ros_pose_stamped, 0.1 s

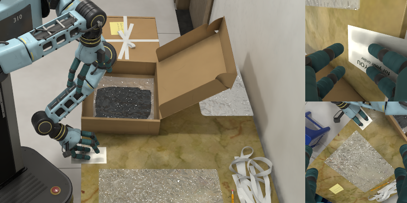R 406 71 424, 0 0 -100, 0 100 0, 112, tips 19 -66 131, 19 66 131, -19 66 131, -19 -66 131. L 387 98 29, 53 53 -67, -47 -47 -74, 31, tips 19 23 131, 19 -24 131, -19 -24 131, -19 23 131. Camera 1192 -725 1453, -40 58 -71, 76 64 9
right_pose: {position: {x: 0.4055, y: 0.0711, z: 0.4240}, orientation: {x: 0.000, y: -1.000, z: 0.001, w: 0.001}}
right_gripper: {position: 0.1117}
right_thumb: {thumb_x: 0.0186, thumb_y: -0.0658, thumb_z: 0.1312}
right_index: {index_x: 0.0186, index_y: 0.0657, index_z: 0.1312}
right_middle: {middle_x: -0.0186, middle_y: 0.0657, middle_z: 0.1312}
right_ring: {ring_x: -0.0186, ring_y: -0.0657, ring_z: 0.1312}
left_pose: {position: {x: 0.3875, y: 0.0984, z: 0.0291}, orientation: {x: -0.844, y: 0.348, z: -0.157, w: 0.376}}
left_gripper: {position: 0.0311}
left_thumb: {thumb_x: 0.0186, thumb_y: 0.0233, thumb_z: 0.1307}
left_index: {index_x: 0.0186, index_y: -0.0240, index_z: 0.1311}
left_middle: {middle_x: -0.0186, middle_y: -0.0237, middle_z: 0.1312}
left_ring: {ring_x: -0.0186, ring_y: 0.0229, ring_z: 0.1309}

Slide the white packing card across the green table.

right_pose: {position: {x: 0.4057, y: 0.0712, z: 0.4239}, orientation: {x: 0.000, y: -1.000, z: 0.001, w: 0.000}}
left_pose: {position: {x: 0.3812, y: 0.0930, z: 0.0276}, orientation: {x: -0.844, y: 0.349, z: -0.156, w: 0.376}}
left_gripper: {position: 0.0357}
left_thumb: {thumb_x: 0.0186, thumb_y: 0.0282, thumb_z: 0.1327}
left_index: {index_x: 0.0186, index_y: -0.0239, index_z: 0.1314}
left_middle: {middle_x: -0.0186, middle_y: -0.0241, middle_z: 0.1313}
left_ring: {ring_x: -0.0186, ring_y: 0.0297, ring_z: 0.1319}
